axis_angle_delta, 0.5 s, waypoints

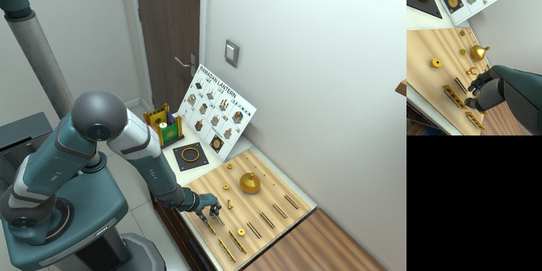R 257 427 79, 31 -1 -95, 4 100 0, 16, tips 15 31 125, 24 62 125, 6 62 125. Base. Camera 546 151 943, -53 43 -73, 60 80 3

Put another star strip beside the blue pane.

position: 0.7 -0.2 -4.6; rotation: 0.04 -0.06 -1.00 0.7; gripper: 1.6; thumb: 0.0 -0.1 -0.1; index: 0.0 0.0 0.0; middle: 0.0 0.1 0.0
